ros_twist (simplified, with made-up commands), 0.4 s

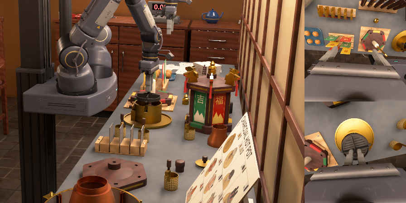R 331 -13 149, 0 0 -100, -18 -98 0, 13. L 366 441 331, 0 0 -100, 0 -100 0, 110. Base. Camera 579 -1893 651, -12 95 -28, 99 13 4

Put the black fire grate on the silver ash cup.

right_twist: {linear: {x: -0.004, y: 0.007, z: -0.010}, angular: {x: 0.00, y: -0.02, z: 0.00}}
right_gripper: {position: 0.007}
left_twist: {linear: {x: 0.000, y: 0.000, z: 0.000}, angular: {x: 0.00, y: 0.00, z: 0.00}}
left_gripper: {position: 0.110}
cmd_vel: {linear: {x: 0.000, y: 0.000}, angular: {z: 0.000}}
